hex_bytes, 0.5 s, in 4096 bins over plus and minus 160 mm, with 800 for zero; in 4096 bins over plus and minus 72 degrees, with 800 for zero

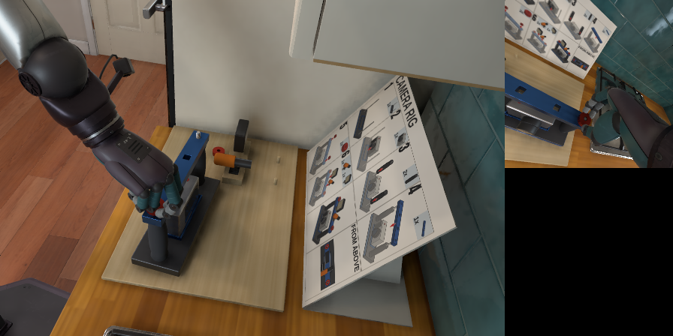R -103 476 419, 0 100 0, 94 0 -34, 18, tips 11 30 124, 24 64 125, 6 62 125, -10 43 56, -22 42 51. Camera 643, 7 68 73, 99 -10 0

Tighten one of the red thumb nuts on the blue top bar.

7FD7FA80B808800920F8980F7FF801800800800800800800800800800800800800
